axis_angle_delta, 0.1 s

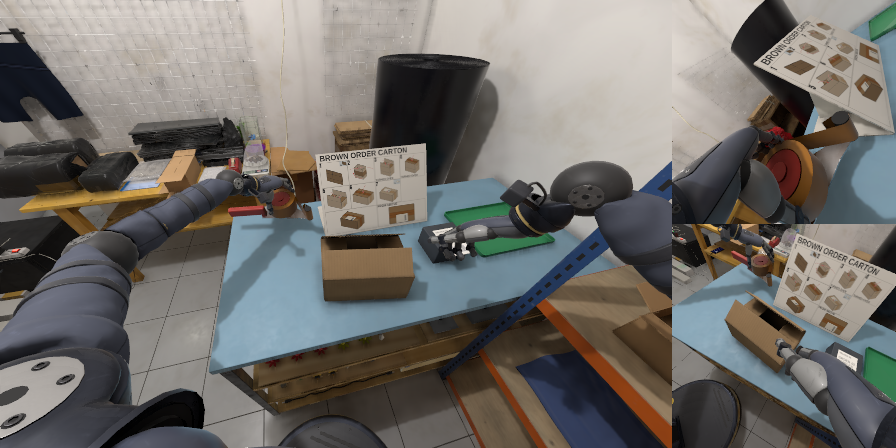R 458 -135 1024, -44 9 -89, 77 55 -33, 0, tips 64 95 80, 23 80 105, 4 84 111, -13 79 106, -32 69 91. L 701 411 900, 30 -4 -95, -90 31 -29, 96, tips 15 12 123, 21 -104 125, 4 -105 125, -12 -102 122, -27 -98 106. Base. Head 17 43. Camera 130 26 1397, 70 22 -68, 30 -96 0

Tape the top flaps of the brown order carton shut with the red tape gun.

right position: 0.7 0.1 1.1; rotation: 0.21 -0.57 0.79 5.8; thumb: 0.0 0.0 -0.1; index: 0.0 0.0 0.0; middle: 0.0 0.0 0.0; ring: 0.0 0.0 0.0; little: 0.0 0.1 0.0
left position: -2.2 -0.8 1.9; rotation: 0.04 -0.82 -0.57 8.7; gripper: 8.6; thumb: -0.1 -3.9 0.2; index: -0.2 3.0 0.4; middle: 0.1 1.8 0.0; ring: 0.1 0.9 0.1; little: 0.0 0.0 0.0
base: 0.0 0.0 0.0
head: -0.1 0.0
